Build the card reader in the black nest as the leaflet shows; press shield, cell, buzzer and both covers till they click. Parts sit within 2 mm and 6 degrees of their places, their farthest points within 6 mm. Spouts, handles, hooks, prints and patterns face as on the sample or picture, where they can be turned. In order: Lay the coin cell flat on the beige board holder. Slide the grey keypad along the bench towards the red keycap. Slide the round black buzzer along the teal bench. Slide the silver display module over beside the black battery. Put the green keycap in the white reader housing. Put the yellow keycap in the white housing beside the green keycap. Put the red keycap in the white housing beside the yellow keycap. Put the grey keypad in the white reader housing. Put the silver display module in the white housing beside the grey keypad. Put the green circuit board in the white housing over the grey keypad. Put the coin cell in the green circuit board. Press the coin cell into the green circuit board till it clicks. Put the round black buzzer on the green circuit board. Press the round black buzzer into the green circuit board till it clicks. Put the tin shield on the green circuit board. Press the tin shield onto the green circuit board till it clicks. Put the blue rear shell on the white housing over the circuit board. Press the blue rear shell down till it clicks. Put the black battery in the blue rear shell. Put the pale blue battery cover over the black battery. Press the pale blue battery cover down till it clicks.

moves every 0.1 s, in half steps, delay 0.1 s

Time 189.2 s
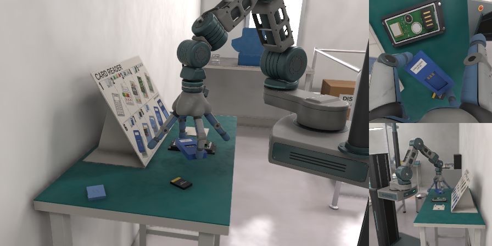C519 R507591475500600500541500409118t500433658i617500645m500570658r383500644e553479502

R509494563500408500500
R507494566500408500500
R508496567501412498500
R509498576500432500500
R509502579502456501500
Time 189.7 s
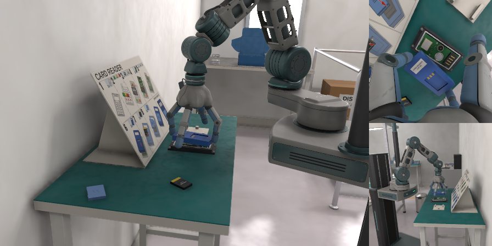C519 R509590492501600500595499468118t500433658i617500645m500570658r383500644e559477511

R508510559502478501500
R505516531
R501512511
hold
hold
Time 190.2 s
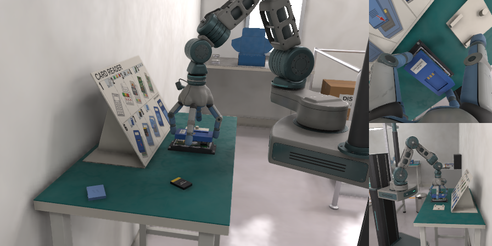C519 R510592503500600500598500482118t500433658i617500645m500570658r383500644e561477517

hold
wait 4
R497502500
R496506502498498499500
R495508503
R493508505
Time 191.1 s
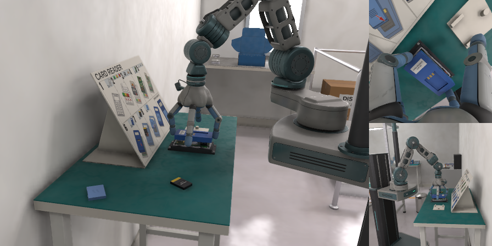C519 R510593503501600500599499483118t500433658i617500645m500570658r383500644e560477517

R495508503
R497510500
R500512500
R500510500
R500508500
